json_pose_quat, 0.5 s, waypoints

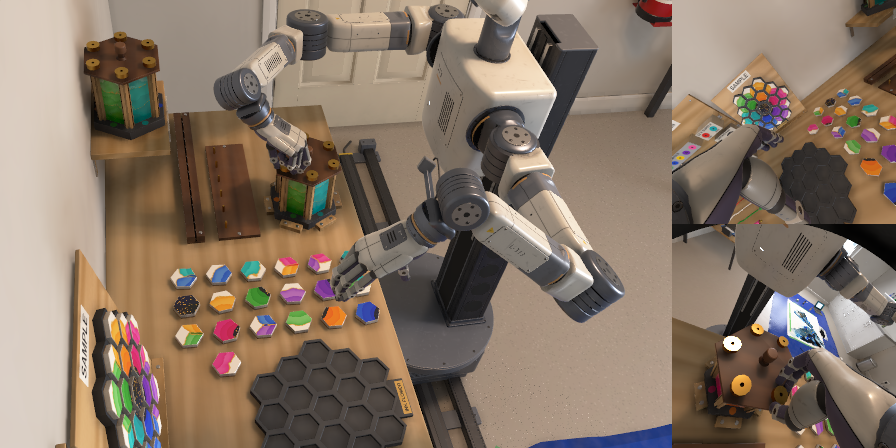R 493 68 163, -1 1 -100, -95 32 1, 23, tips 16 27 125, 24 66 125, 6 64 125, -10 40 66, -21 39 59. L 429 499 307, 0 0 -100, -100 0 0, 96, tips 15 12 123, 21 -106 124, 4 -106 125, -13 -107 122, -28 -104 102. Base. Camera 723 1140 1197, -22 -64 -74, -97 21 11
{"right": {"position": [0.493, 0.068, 0.163], "rotation": [0.000, 0.584, -0.812, -0.006], "gripper": 0.023, "thumb": [0.016, 0.027, 0.125], "index": [0.024, 0.066, 0.125], "middle": [0.006, 0.064, 0.125], "ring": [-0.010, 0.040, 0.066], "little": [-0.021, 0.039, 0.059]}, "left": {"position": [0.429, 0.499, 0.307], "rotation": [0.000, 0.707, -0.707, 0.000], "gripper": 0.096, "thumb": [0.015, 0.012, 0.123], "index": [0.021, -0.106, 0.124], "middle": [0.004, -0.106, 0.125], "ring": [-0.013, -0.107, 0.122], "little": [-0.028, -0.104, 0.102]}, "base": [0.000, 0.000, 0.000]}

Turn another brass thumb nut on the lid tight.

{"right": {"position": [0.494, 0.067, 0.163], "rotation": [0.000, 0.323, -0.946, 0.003], "gripper": 0.003, "thumb": [0.016, 0.037, 0.122], "index": [0.023, 0.061, 0.124], "middle": [0.006, 0.059, 0.123], "ring": [-0.010, 0.040, 0.061], "little": [-0.020, 0.039, 0.056]}, "left": {"position": [0.428, 0.499, 0.308]}}
